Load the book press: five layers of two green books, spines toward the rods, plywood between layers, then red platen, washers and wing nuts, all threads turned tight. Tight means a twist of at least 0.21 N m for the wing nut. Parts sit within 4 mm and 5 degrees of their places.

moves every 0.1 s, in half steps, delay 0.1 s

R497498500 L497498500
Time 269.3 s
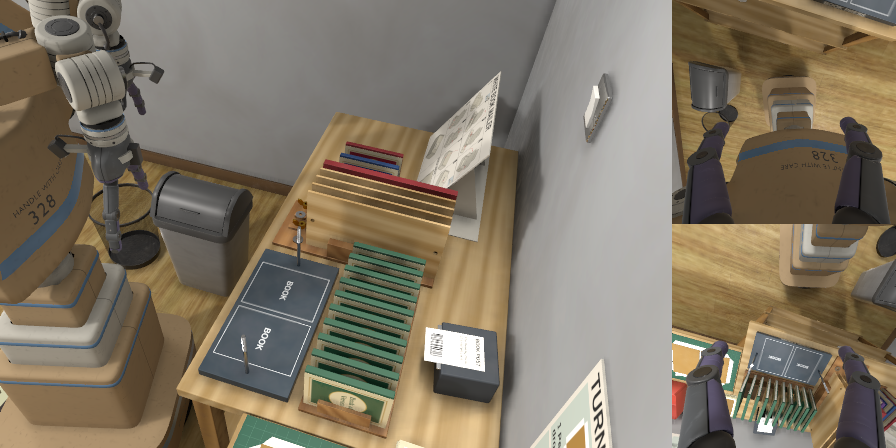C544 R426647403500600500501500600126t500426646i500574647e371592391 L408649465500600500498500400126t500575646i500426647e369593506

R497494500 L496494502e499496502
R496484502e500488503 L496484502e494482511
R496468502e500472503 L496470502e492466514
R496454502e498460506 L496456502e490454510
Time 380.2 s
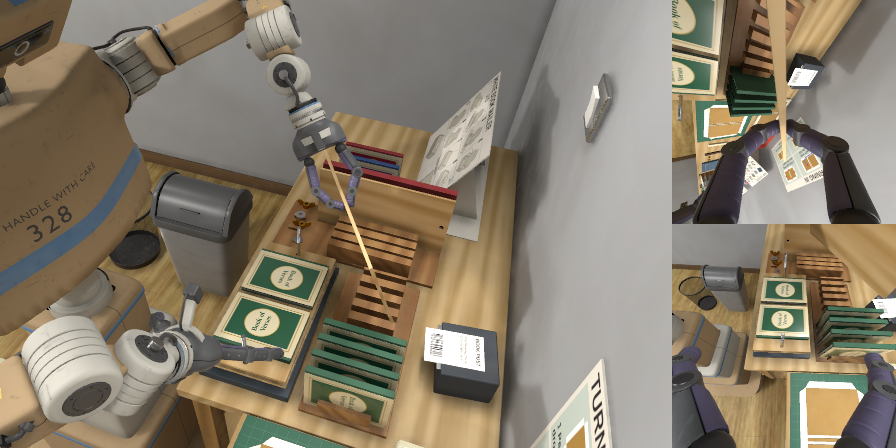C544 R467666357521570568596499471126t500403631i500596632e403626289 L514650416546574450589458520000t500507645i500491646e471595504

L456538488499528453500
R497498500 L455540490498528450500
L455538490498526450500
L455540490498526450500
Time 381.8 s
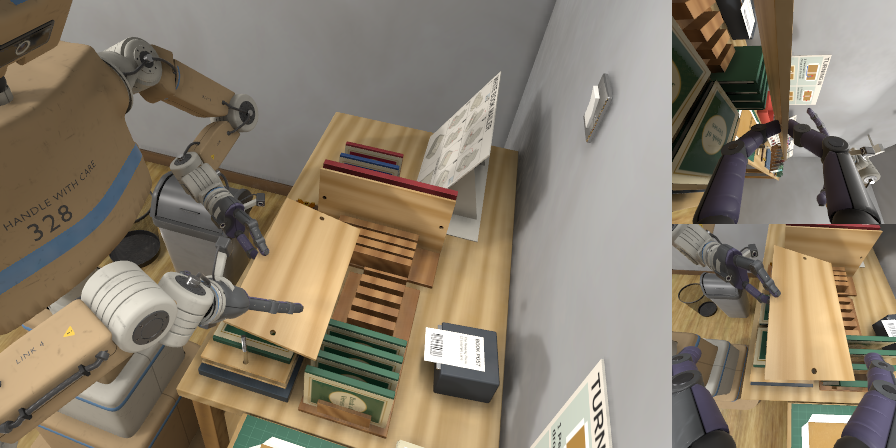C544 R474666380520570568596500471126t500403631i500596632e416626300 L476682414562501422500400499000t500507645i500491646e449671519

L447530509491502470500
L465520503493502479500
L479510501496500486500
L486504502
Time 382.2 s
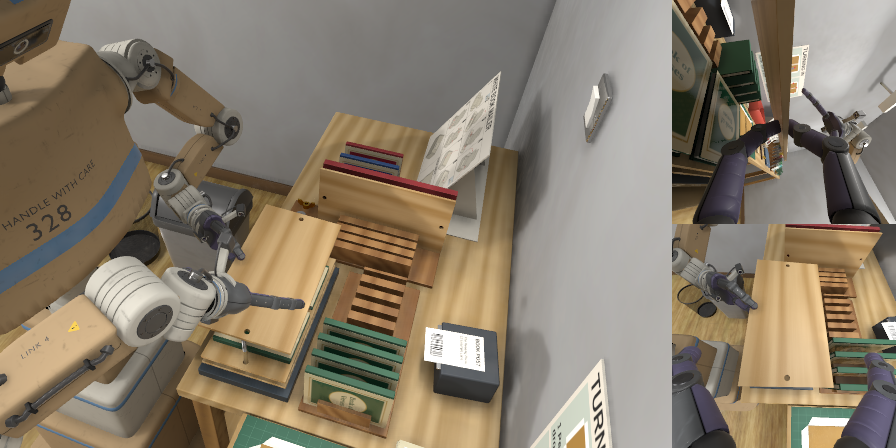C544 R474666380521570568596500471126t500403631i500596632e417626301 L466688416560484422481402505000t500507645i500491646e440679517

L492502501498500496500
hold
hold
hold
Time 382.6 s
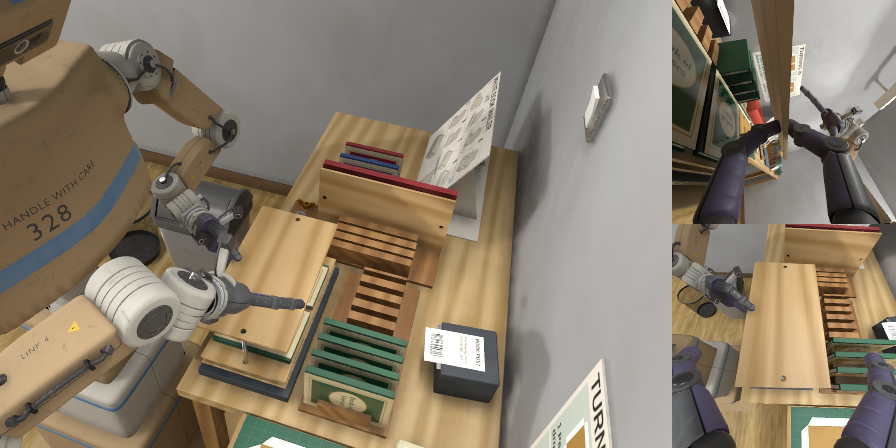C544 R474666380521570568596500471126t500403631i500596632e417626301 L465689416560482422479402506000t500507645i500491646e438680516

hold
L497496500500500497500
hold
hold
hold
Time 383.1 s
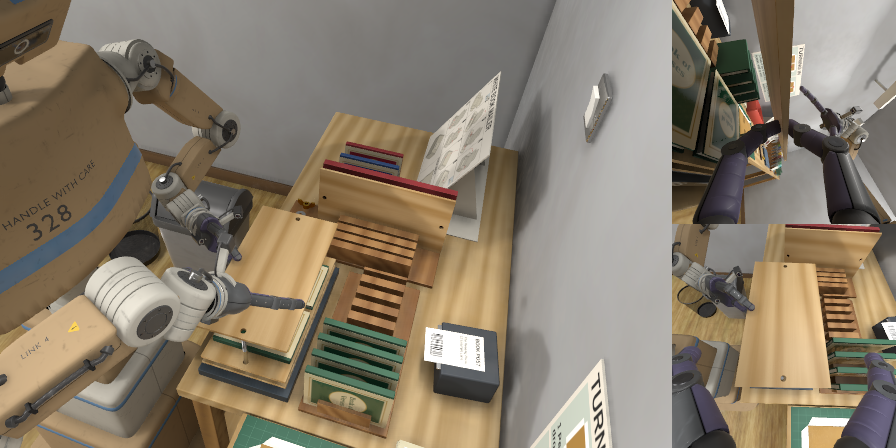C544 R474666380521570568596500471126t500403631i500596632e417626301 L465689416560482422479403506000t500507645i500491646e438680516

hold
R499498502
L500498500
hold
hold
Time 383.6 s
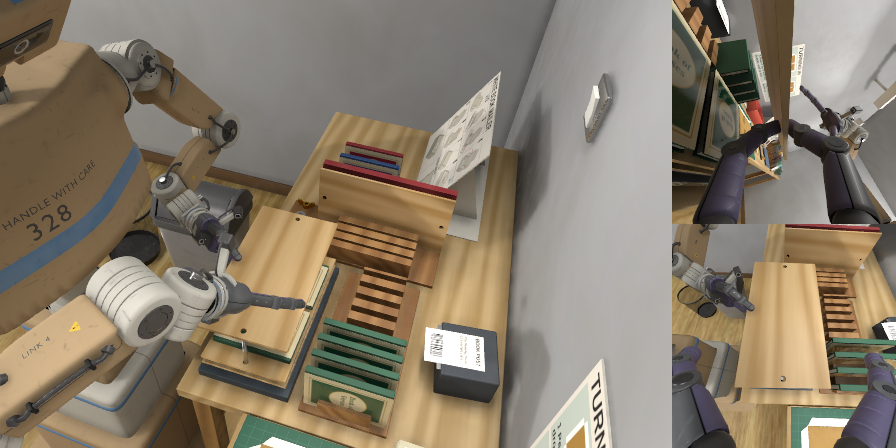C544 R474666381521570568596500471126t500403631i500596632e417626301 L465689416560482422479403506000t500507645i500491646e438680516

L497498500
hold
hold
L497500500
L499502502498502499500
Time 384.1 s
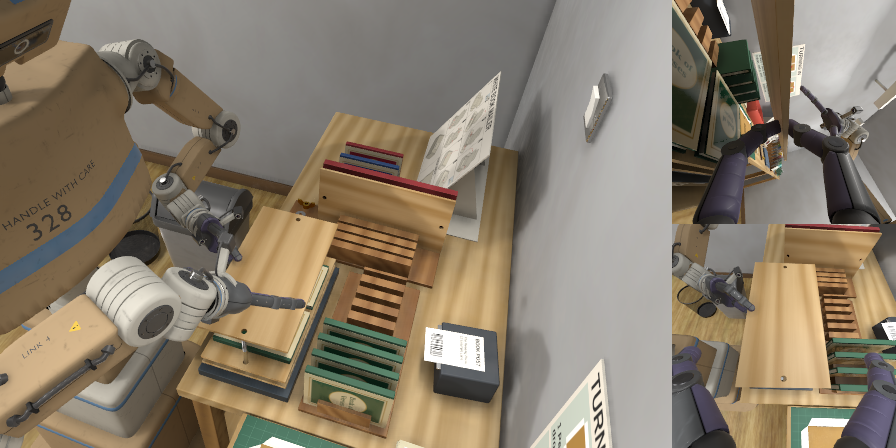C544 R474666381521570568596500471126t500403631i500596632e417626301 L465689416560482422479403506000t500507645i500491646e438680516

L499506502497502500500
L499506502497502500500
L496506502497502500500
L499508502
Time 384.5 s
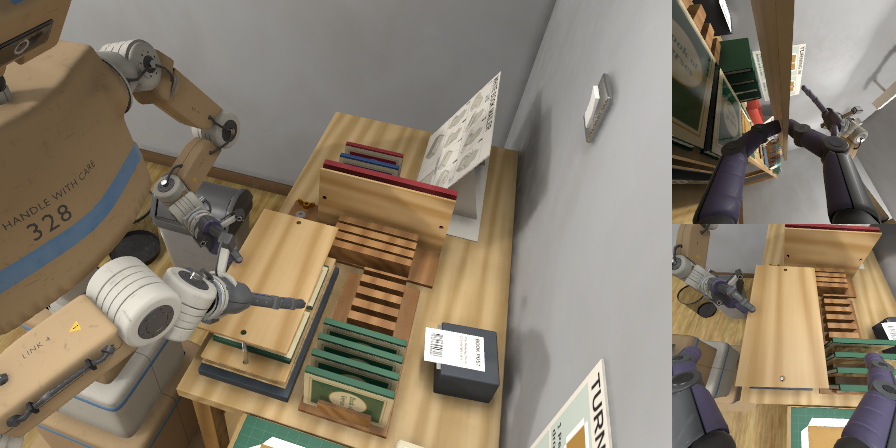C544 R474666381521570568596500471126t500403631i500596632e417626301 L465691417559481422479402508000t500507645i500491646e438680516

L499510502
L497510500
L497510500
L498508499
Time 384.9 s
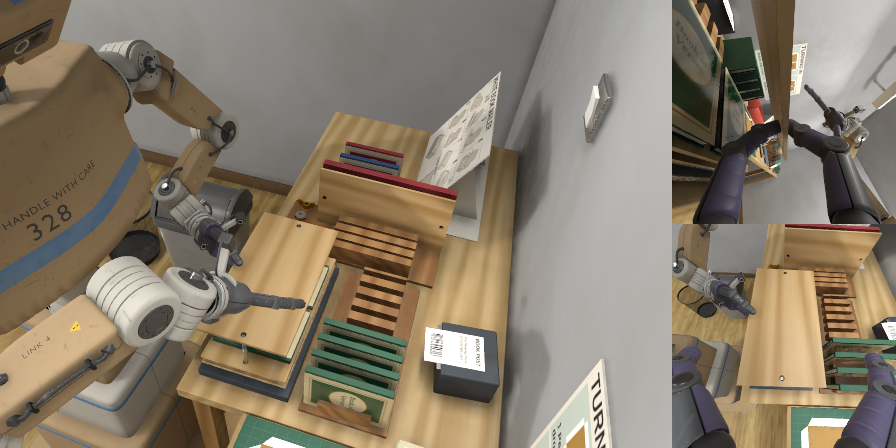C544 R474666381521570568596500471126t500403631i500596632e417626301 L465693417559481421480402508000t500507645i500491646e437681516

L498506499
L497502500
L497500500
hold
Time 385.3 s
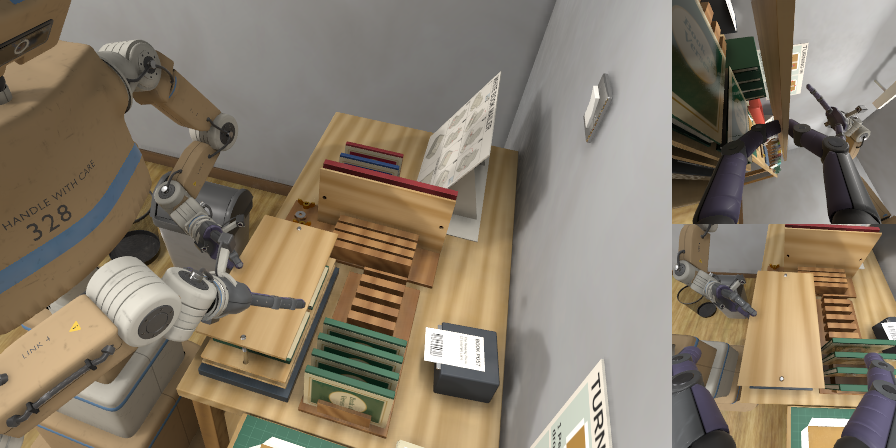C544 R474666381521570568596500471126t500403631i500596632e417626301 L465695417559481421480402509000t500507645i500491646e437682516

hold
hold
hold
L497500500500500503500
L497504500502500507500
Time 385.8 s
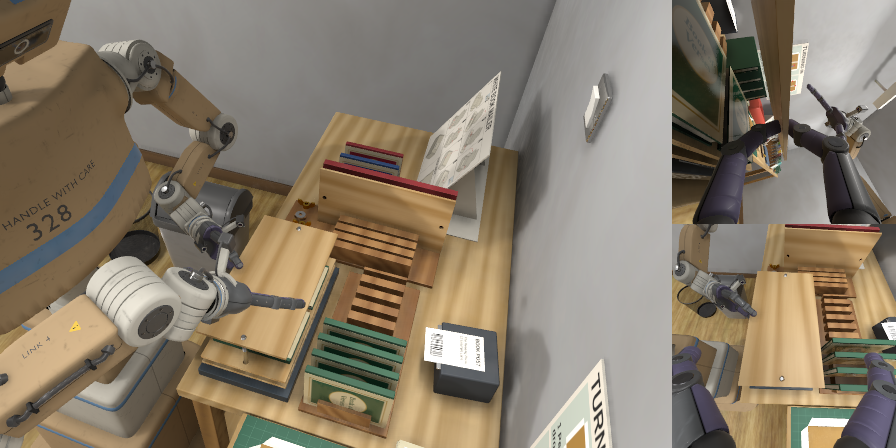C544 R474666381521570568596500471126t500403631i500596632e417626301 L465695417559481421480402508000t500507645i500491646e437682516

L499508502504500514500
L500512500505502519500
L498516499507502526500
L498516499510500533500t500479488i500532481
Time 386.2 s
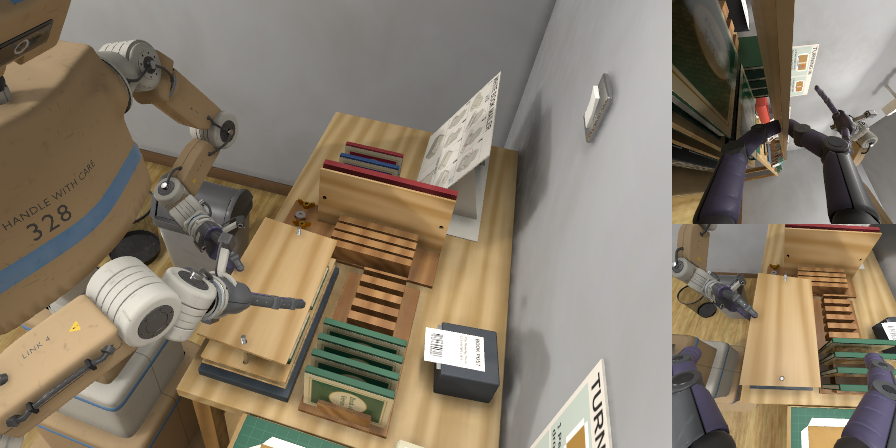C544 R474666381521570568596500471126t500403631i500596632e417626301 L465698417560489421489401506000t500507645i500491646e437681517

L500514500510500536500t500492497i500512495e519482512
L500510500511500534500t500501500i500499500
L500506500511500534500t500503500i500497500
L501502498511500534500t500505500i500496500
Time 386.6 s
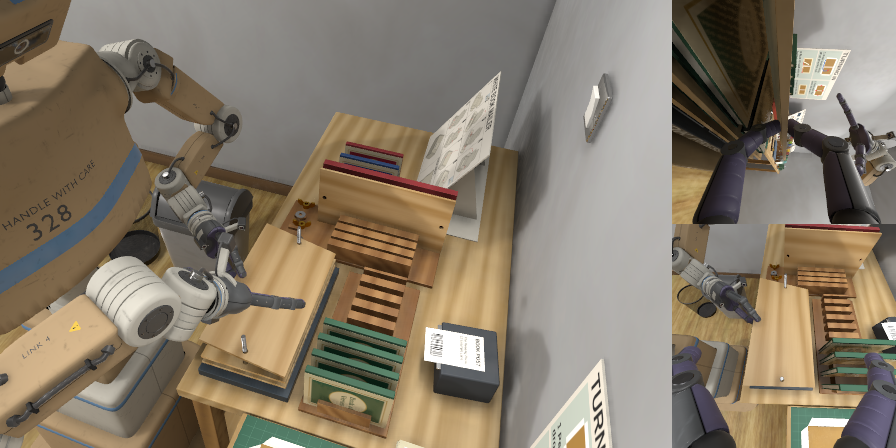C544 R474666381521570568596500471126t500403631i500596632e417626301 L465702417560509421514401499002t500508646i500490646e440678519

L500502500511500531500t500510500i500492500
L497504500512500527500i500492500
L492508501510500520500i500493499
L488510503507502513500
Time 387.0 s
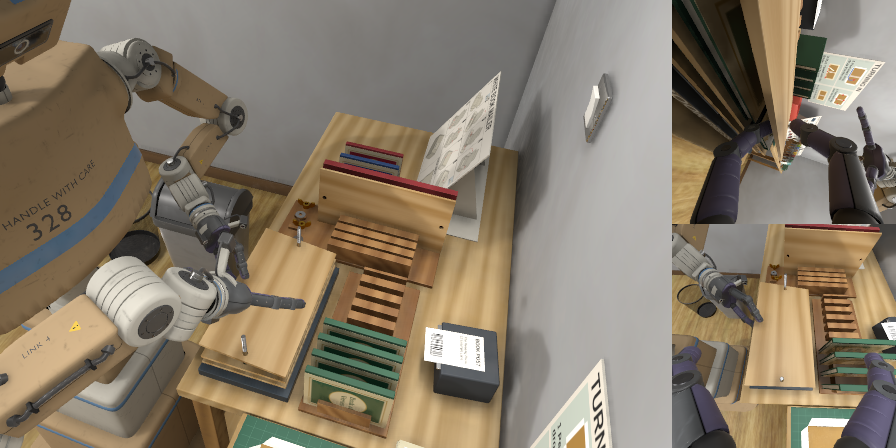C544 R474666381521570568596500471126t500403631i500596632e417626301 L466704417556528422535407491019t500517646i500481647e443674521

L482510504507502508500
R495496496 L478506505i500501499
R490490480 L472500506500500497500i500503500
R484484462498498499500 L471494508496502492500i500504500
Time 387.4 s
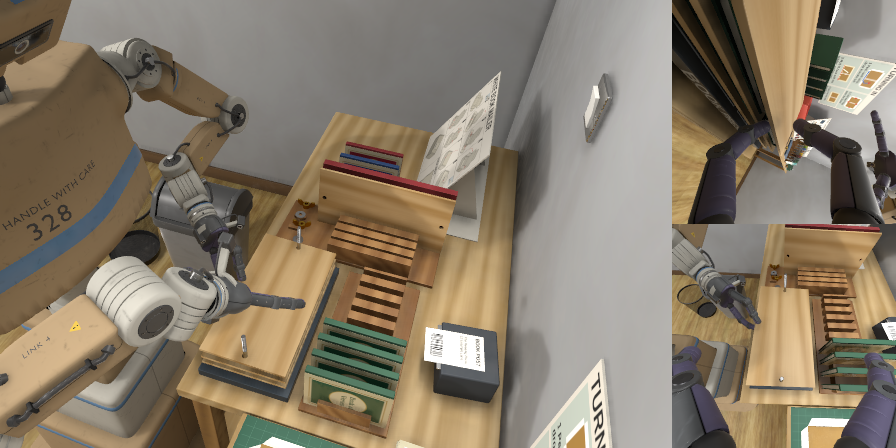C544 R474666380521570568596500471126t500403631i500596632e417626301 L463706418554535423541410487026t500519646i500476646e443674522

R481478444498494493500 L472480506492508481500i500504500
R477474439494486485500 L482464504489512471500i500503500
R481478450485472470500 L504452498489518466500e519474515
R484482469478458457500 L529448489492520465500e541460512
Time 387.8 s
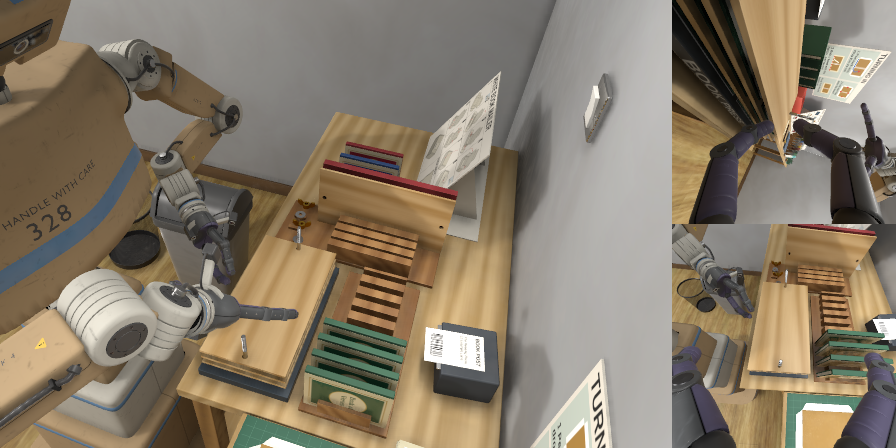C544 R471662370521571568597495475126t500403631i500596632e411624295 L458703419553526420530405490021t500519646i500481646e439674524

R491490488472448448500 L557450479501522476500e561442507
R494492498469442440500 L576454468512520484500e570428504
R494492501467440436500 L588452462524520486500e577416497
R492492501468438437500 L588452460534518486500e577410487
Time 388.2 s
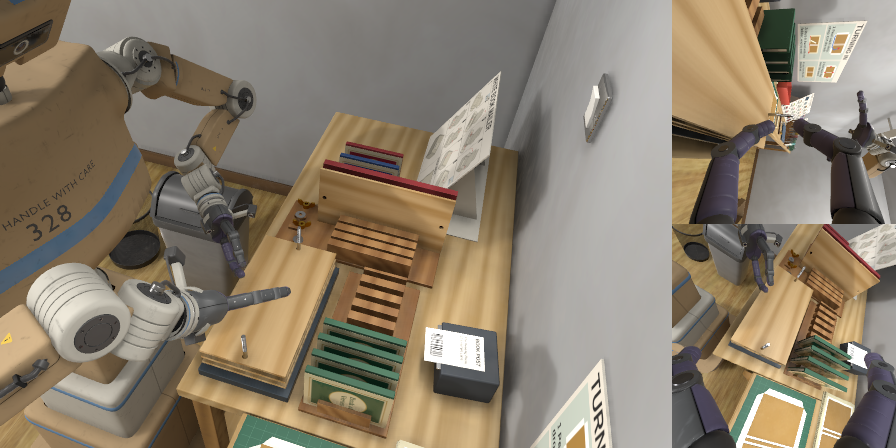C544 R469660366525574562590459513126t500403631i500596632e408619293 L468693414545517412510401487021t500519646i500482646e450664526

R490492500467438438500 L582450458545514482500e579404473
R492492501465438437500 L579444455553512475500e584392452
R493492499465438442500 L574444454556512471500
R493494499461436446500 L574450454559512470500
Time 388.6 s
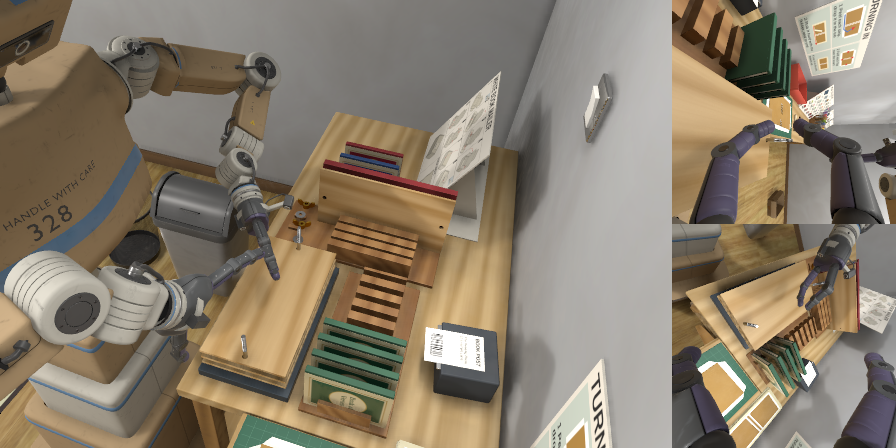C544 R468659366533575557549435558126t500403631i500596632e405616291 L485684405539536415495409459021t500519646i500482646e466645520

R492492501457436448500 L574470454560510469500
R492492501456436450500 L573492456560508469500
R493492502456436450500e503472510 L573522453562510470500
R493492502456436450500e499472507 L571544452561510471500
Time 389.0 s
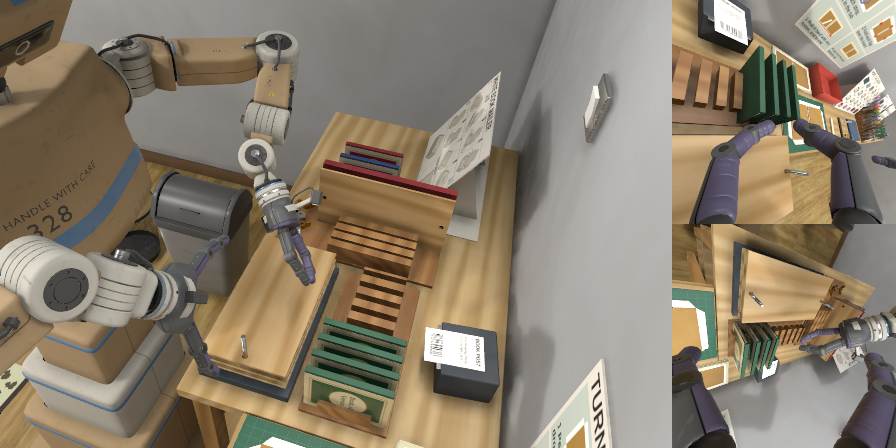C544 R468658366537578551492448585126t500403631i500596632e405612292 L501678396544557431473435429021t500519646i500482646e478624500

R493494502456438453500 L562554457554510474500
R493494502461444456500 L551548464544508476500
R493494502470458466500 L534536476532506482500
R493494502480472477500 L516520487520504490500
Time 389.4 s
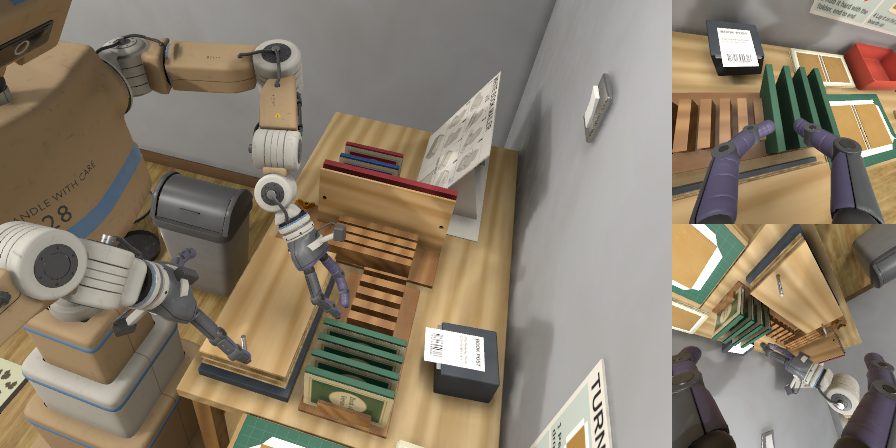C544 R467657366544578544442486581126t500403631i500596632e405607292 L516688387552570452458472414021t500519646i500482646e480619474

R496496502489486489500 L504510495511502496500
hold
R500498503500500500500
hold
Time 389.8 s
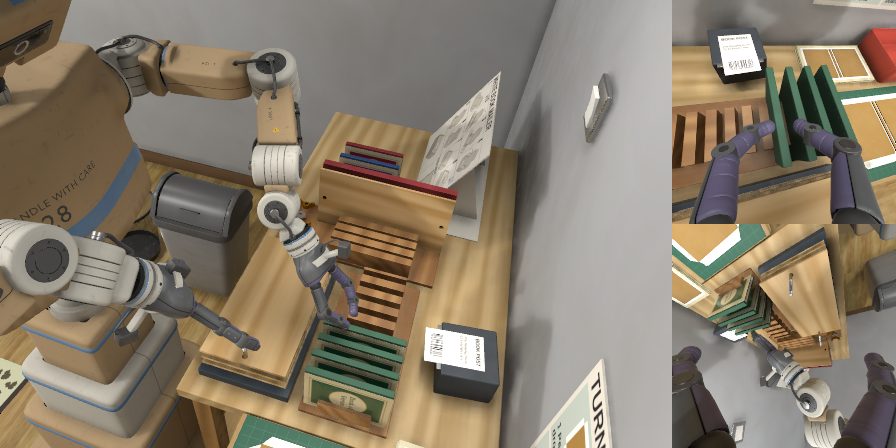C544 R466657366546578543432500573126t500403631i500596632e404606292 L519690386555572458456482412021t500519646i500482646e479619467

hold
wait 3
R498496503 L499500504
hold
hold
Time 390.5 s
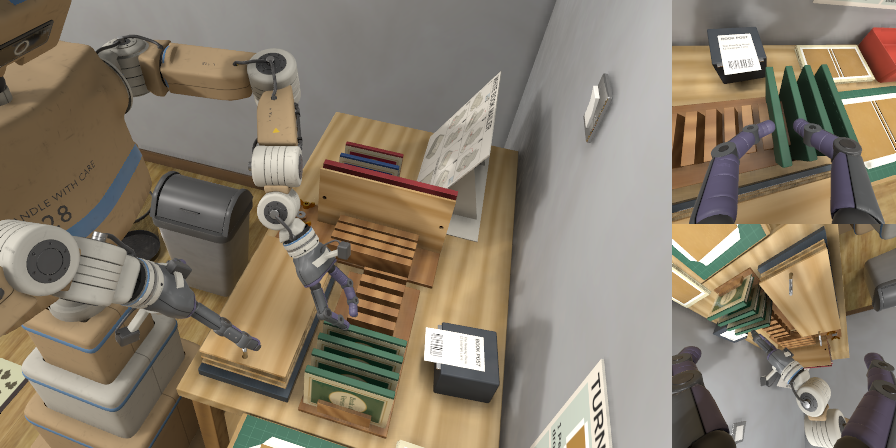C544 R467657366546578543432500573126t500403631i500596632e404606292 L518691386555572458456482412021t500519646i500482646e479619467

R498498503
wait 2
L502502501
L506508499
L514516496
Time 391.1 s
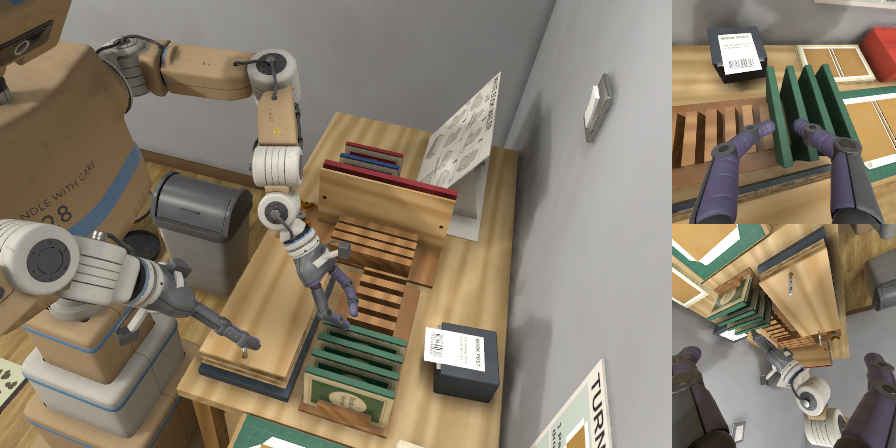C544 R467657366546578543432500573126t500403631i500596632e404606292 L519691386555572458456482412021t500519646i500482646e479620467

L521524493
L525528494
L522526495t500495500i500504500
L515518497
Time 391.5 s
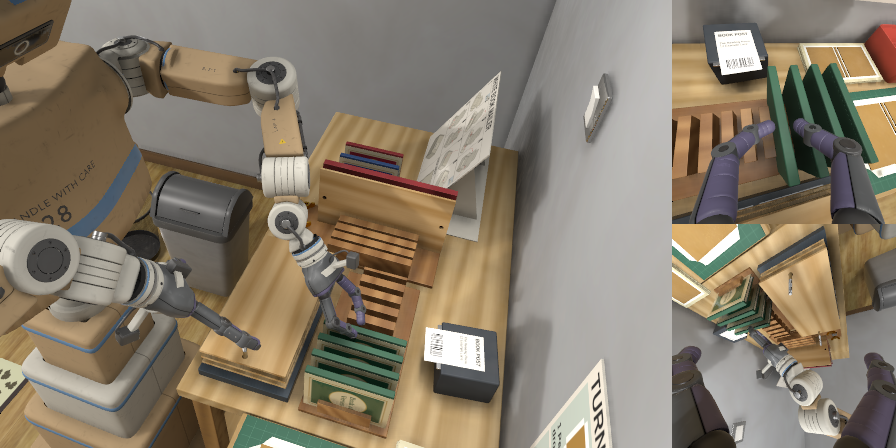C544 R467657366546578543432500573126t500403631i500596632e404606292 L523696384555573458456482412021t500519646i500482646e479623465

L510512497
Lt500495500i500504500
L500500503t500495500i500504500
Lt500499500i500501500
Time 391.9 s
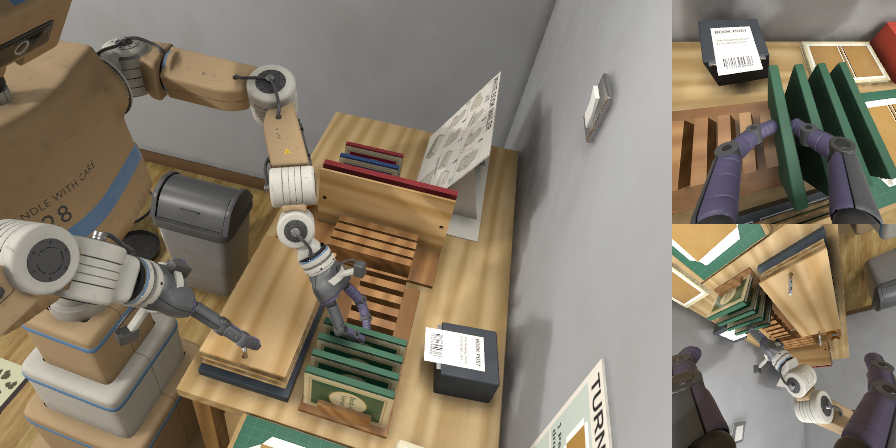C544 R467657366546578543432500573126t500403631i500596632e404606292 L526700383555572458456482412012t500514646i500485646e479626464

Lt500490495i500517493
Lt500479488i500532482
Lt500471482i500540472
L497494500i500538474
L497482500t500472483i500539474
